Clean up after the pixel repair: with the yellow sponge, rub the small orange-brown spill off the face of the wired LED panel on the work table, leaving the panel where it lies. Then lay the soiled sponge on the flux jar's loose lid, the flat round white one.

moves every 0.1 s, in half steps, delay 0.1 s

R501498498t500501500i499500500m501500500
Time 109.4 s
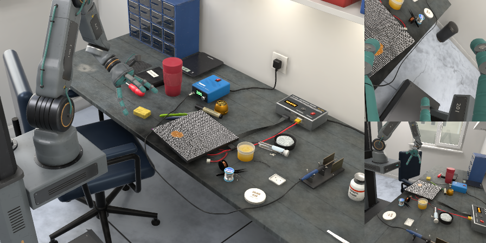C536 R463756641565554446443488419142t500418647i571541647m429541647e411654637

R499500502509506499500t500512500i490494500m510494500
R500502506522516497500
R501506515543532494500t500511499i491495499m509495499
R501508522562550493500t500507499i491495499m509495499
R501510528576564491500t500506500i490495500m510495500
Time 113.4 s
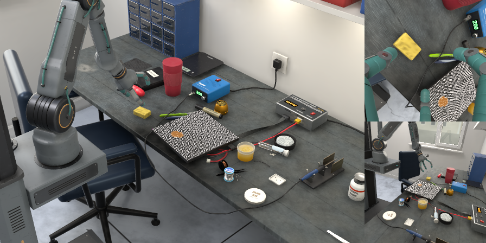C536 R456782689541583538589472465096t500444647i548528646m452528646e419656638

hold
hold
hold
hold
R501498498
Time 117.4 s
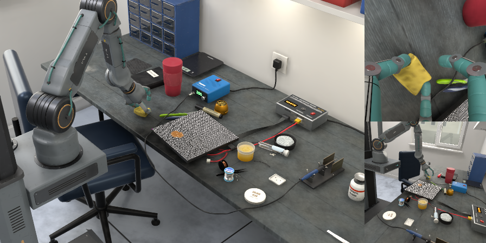C536 R461801699534582546594472480051t500465647i527516646m470518646e430675653

R560424422502510501500
R571446409500514500500
R578464401497516501500
R582478398497518503500
R582486398497518503500
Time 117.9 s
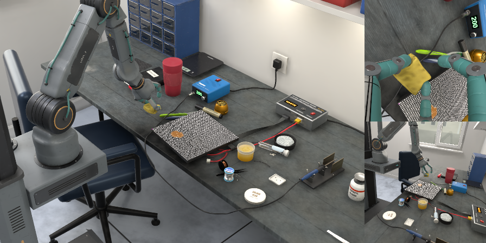C536 R474788683538582543592472473050t500466646i527515646m471518646e434663638

R573492405497518503500
R560492422496514501500
R540494449498510499500
R520496473498506499500
hold
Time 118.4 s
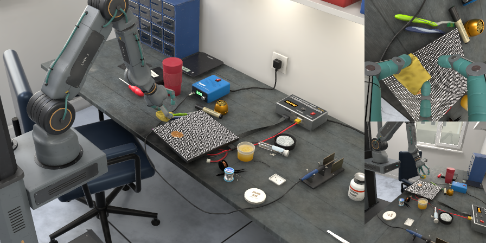C536 R486787668540583538589473465050t500466646i527515646m471518646e442660627

hold
hold
hold
R508512484500504500500
R515528469500508500500
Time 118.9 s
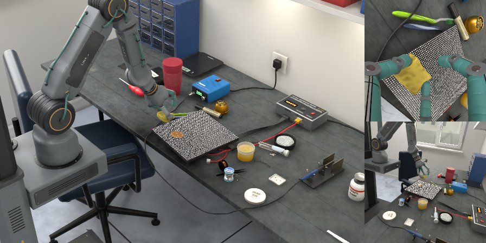C536 R487787667541583537589472464050t500466646i527515646m471518646e442660627

R522550457500510500500
R522562457500510500500
R516560468500508500500
R510546478500506500500
R512528479500506500500
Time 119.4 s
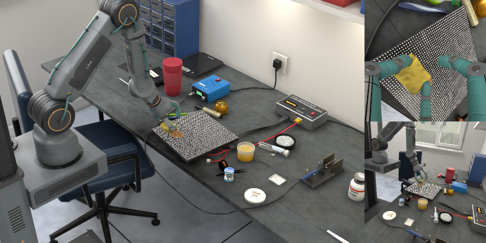C536 R491797660543584535587473459050t500466646i527515646m471518646e450667628

R520512467500510500500
R534504446500516500500m502497500
R545502433500520500500
R545500433500518500500
R539500446500516500500
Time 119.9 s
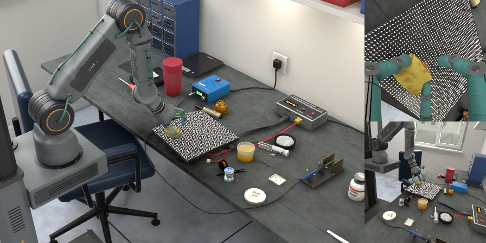C536 R496800651546584531583473451049t500466646i527515646m472518646e456670625

R520500480500506500500
R503500516501498498500
R484500551499488497500
R472498573498482499500
R468498576500480500500
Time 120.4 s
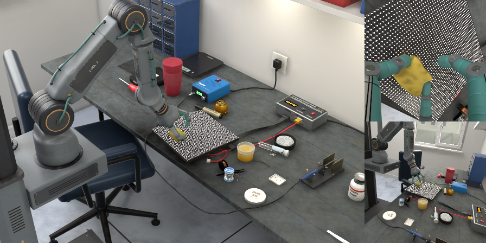C536 R498800651546583530582472450049t500466646i527515646m472518646e458670623

R477498564500484500500i499500500
R494500530502494501500
R513500494500502500500
R532500458500512500500
R545500435500518500500
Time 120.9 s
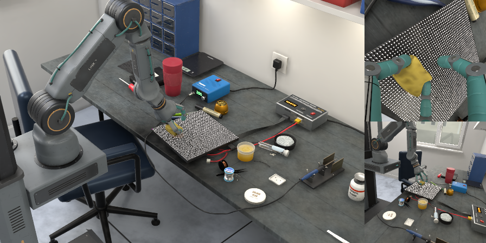C536 R496800659544584533585472456049t500466646i526515646m472518646e454670628

R546500432500518500500
R538496442500516500500t500503500
R524482462
R515462476501506498500m502497499
R518438479501506498500i500499500
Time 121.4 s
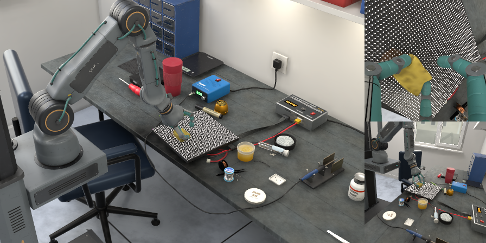C536 R504798648547584528580473447049t500467647i526515646m472518646e459670622

R527420472501510498500i499499500m503497499
R540412461501512498500
R549412454500514500500
R549422454500514500500t500503499
R543434458500514500500
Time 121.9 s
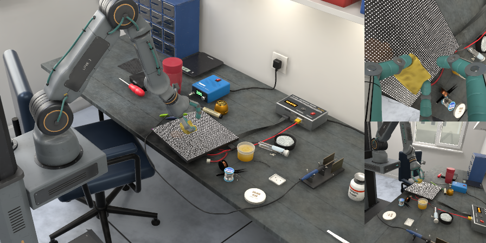C536 R511783642550583525576472441047t500467647i525514646m473517646e452660613

R530454470
hold
hold
hold
hold
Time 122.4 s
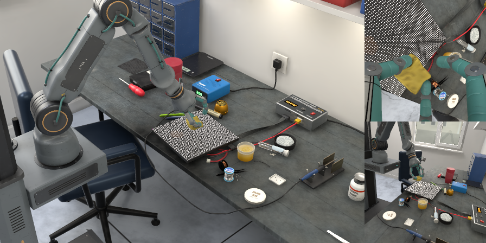C536 R515776637551583523573472438046t500468646i525514646m473517646e448655607

hold
R512502479500506500500
R525506454500512500500
R542510426500518500500
R553514406500522500500
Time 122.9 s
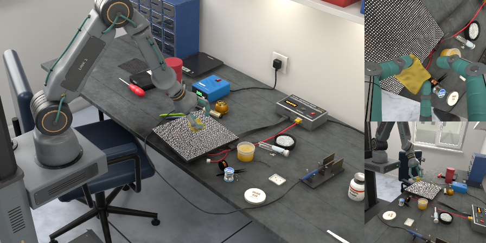C536 R518777633552583521571472435046t500468646i525514646m473517646e449656606

R560516392500526500500
R564516387500528500500
R565516385500528500500
R565516385501526498500
R566516383499526497500
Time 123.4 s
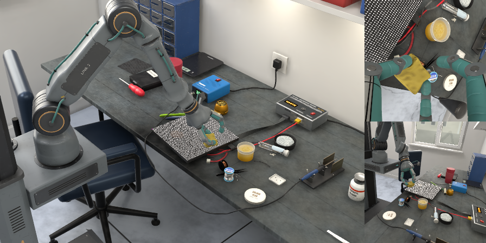C536 R530780612554583512558473424046t500468646i525514646m473517646e457659597

R566516383499526496500
R566516383499524496500
R563516385500524494500
R563516385500524494500
R562516386498522493500
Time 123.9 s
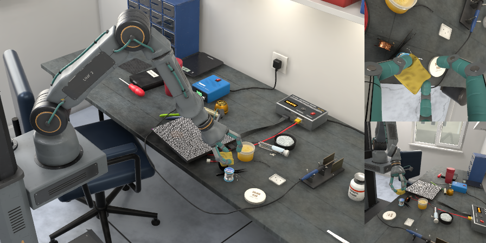C536 R544784589558582502544472415046t500468646i525514646m473517646e465665587

R556514399498518493500
R547510417498516493500
R531506445
hold
hold
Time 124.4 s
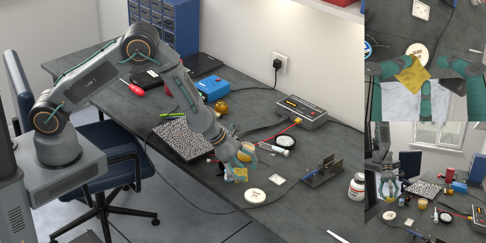C536 R554786571560580495533470411046t500468646i525514646m473517646e470672578

hold
hold
hold
hold
hold
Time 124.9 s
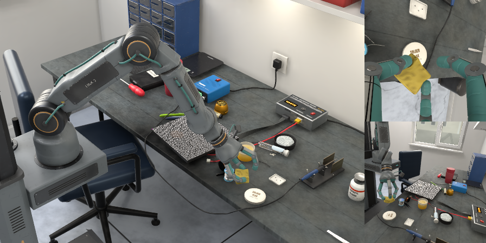C536 R554786570561579495532469410046t500468646i525514646m473517646e471672577

R497498501
hold
R497498501
hold
hold
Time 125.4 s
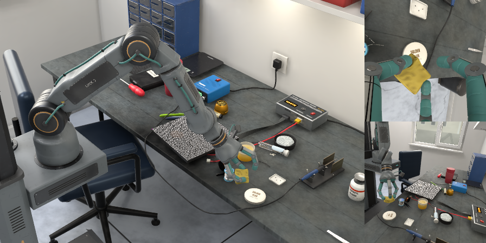C536 R554786571561579495532469410046t500468646i525514646m473517646e471672577

R516510497
R532526493
R551548489500502500500
R560564486
R555572488
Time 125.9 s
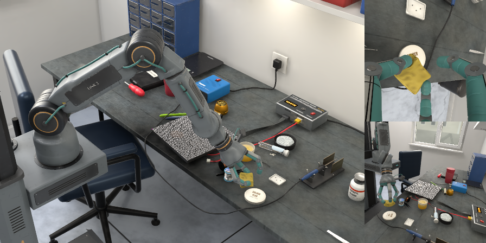C536 R559791569561579495532469410046t500468646i525514646m473517646e474676577

R541572492
R525558496
R513540498
R504522499
hold
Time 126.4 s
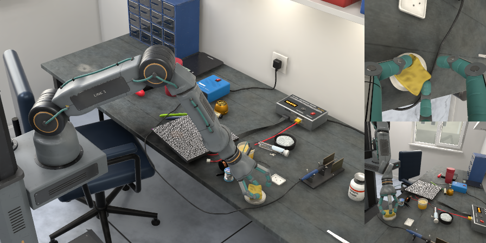C536 R566803568561579494532469410046t500468646i525514646m473518646e482689576

hold
R500500500
hold
hold
R506494500t500499500i502501501m500498500
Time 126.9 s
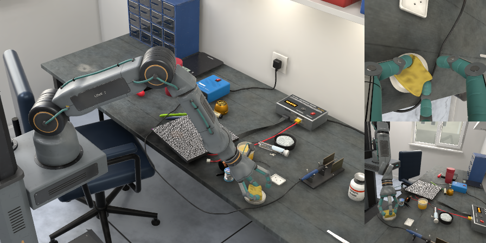C536 R567804568561579494532469410046t500468646i525514646m473518646e483690576

R511488498t500490501i511506502m491503501
R513484498t500479501i521512501m481509501
R511482498t500478500i522513500m480510500
R507478498t500483499m483508499
R503472499t500493499m492504499
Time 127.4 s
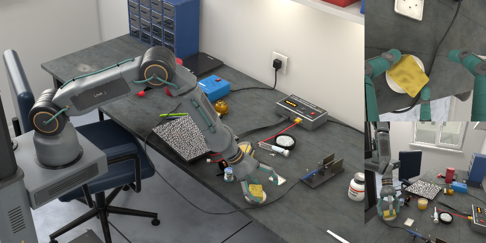C536 R569802568561579494532469410089t500447647i545526647m455526647e482690576

R492458499
R482442502
R464424504
R451412506
R440410506
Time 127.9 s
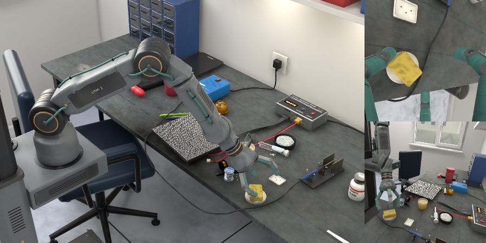C536 R566792568561579494532469410099t500443646i549528646m450529646e478683576

R434414506
R438428505
R447446504
R464466504
hold
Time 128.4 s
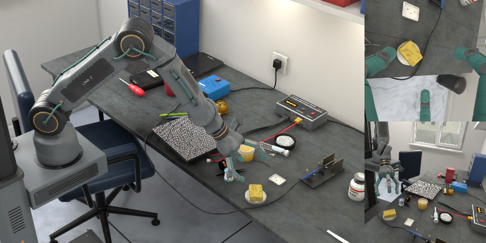C536 R554777569561579494531469410099t500443646i549529646m450529646e467668577

hold
hold
hold
hold
hold
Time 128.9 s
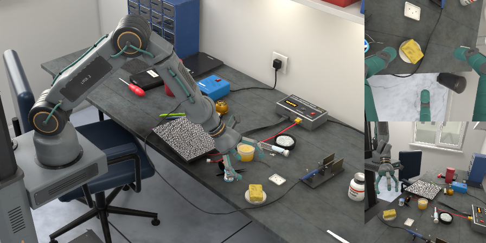C536 R553776569561579494532469410099t500443646i549529646m450529646e465665577

hold
hold
hold
hold
hold
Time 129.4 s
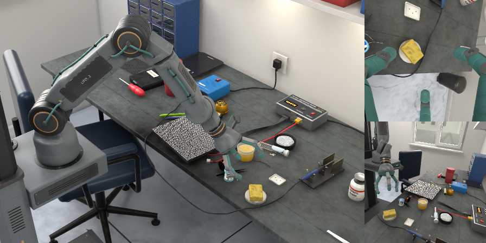C536 R553776569561579494532469410099t500443646i549529646m450529646e465665577

hold
hold
hold
hold
hold
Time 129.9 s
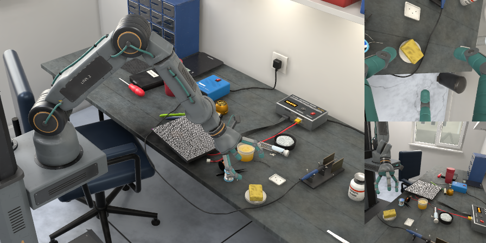C536 R553776569561579494532469410099t500443646i549529646m450529646e465665577

done
